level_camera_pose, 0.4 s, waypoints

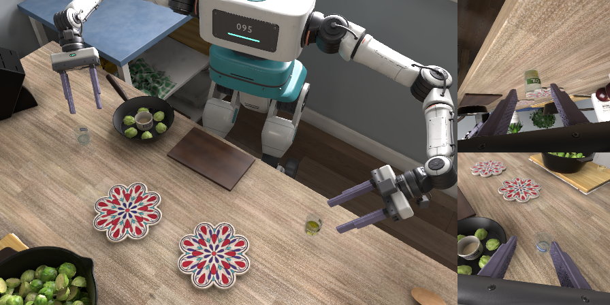R -401 879 883, 21 64 -74, -97 8 -22, 66. L 300 905 541, -82 57 -12, 14 0 -99, 66. Base. Camera 978, 2 77 63, 100 -3 0
R400720471521564426403508478066 L575726385418557488514500401066 B500500500

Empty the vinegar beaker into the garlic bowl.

R393726472511557419401499486066 L575726385418556489513499401065
